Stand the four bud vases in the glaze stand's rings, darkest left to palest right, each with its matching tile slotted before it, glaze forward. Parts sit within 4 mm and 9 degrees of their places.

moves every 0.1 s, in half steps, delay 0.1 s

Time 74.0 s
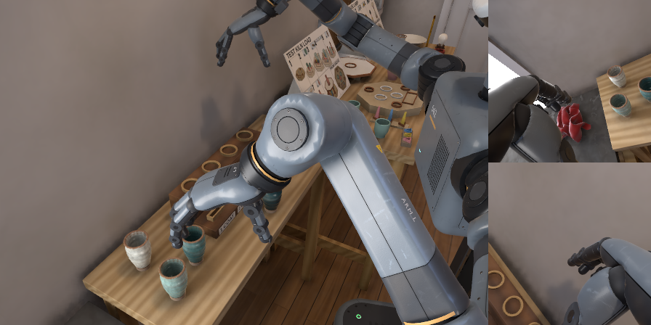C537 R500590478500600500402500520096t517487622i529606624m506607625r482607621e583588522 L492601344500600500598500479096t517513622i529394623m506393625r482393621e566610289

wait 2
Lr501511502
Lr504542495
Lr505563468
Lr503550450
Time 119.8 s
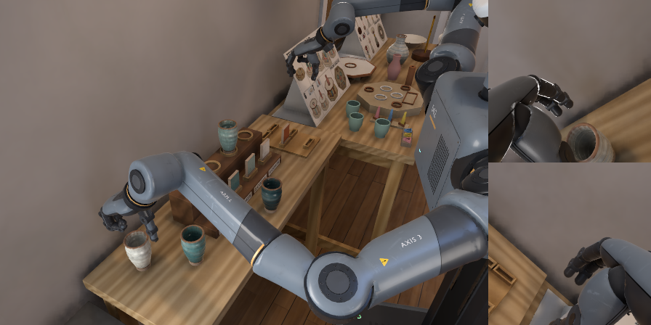C537 R549628541505599515414497550059t517509624i527585625m506585625r487541567e655564514 L437652392500600500591500458084t517504624i528404625m506403624r487459567e533621331

L500552498t500488500i499511500m500512500
L500538500t500489500i499511500m500512500
L500524500t500489500i499511500m500512500
L500510500t500489500i499511500m500512500
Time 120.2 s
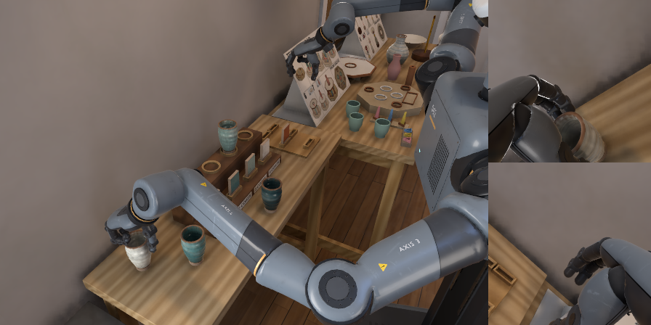C537 R549628541505599515414497550059t517509624i527585625m506585625r487541567e655564514 L437661392500600500591500458055t517490624i527418625m506418624r487459567e534625331

Lt500490500i499512500m500512500
Lt500501500i500500499m500499500
Lt500494499i500500499m500502499r500500499
L502500500t501487498i500503499m500504498r500500497
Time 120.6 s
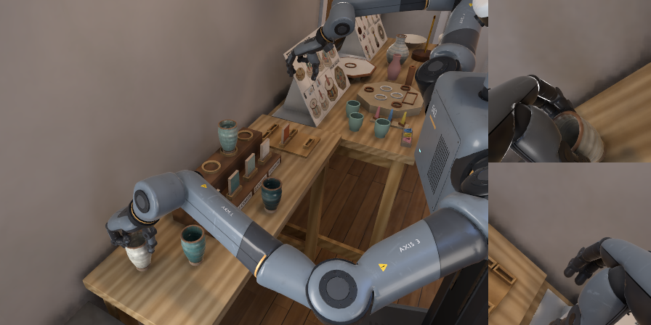C537 R549628541505599515414497550059t517509624i527585625m506585625r487541567e655564514 L437661392500600500591500458049t517488624i526422624m506422625r487459566e534625332

L502492500t501483498i500506500m500508498
L500482500t501485498i500507499r500500497
L500458502t501483498i499510499m500511498r500500497
L503434506r500500497
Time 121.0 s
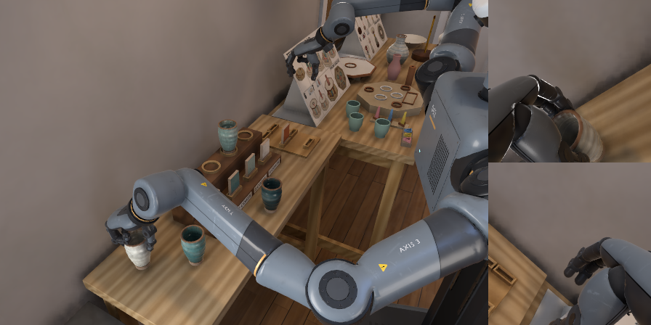C537 R549628541505599515414497550059t517509624i527585625m506585625r487541567e655564514 L437657392500600500591500458046t517485624i526423624m506422625r487459562e533624331

L510410517500504500500r500500497
L519402528t501482497r500500497
L526404542500506500500e485460511
L531412553500508500500r500499498e485462517
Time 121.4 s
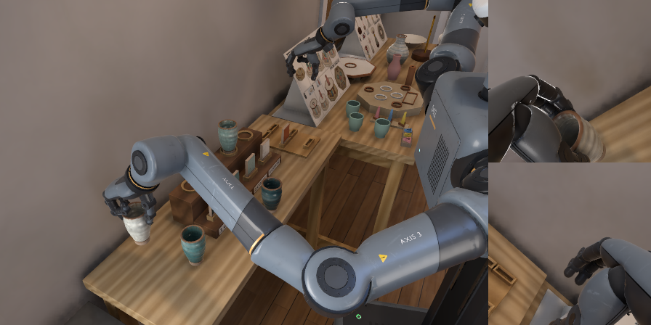C537 R549628541505599515414497550059t517509624i527585625m506585625r487541567e655564514 L441637398499600500589501455046t517486624i526424625m506423625r487459559e530616333

L538420563500508498500e484466528
L542428570500508498500e487470531
L545438576500510500500r500499499
L549446580500510500500
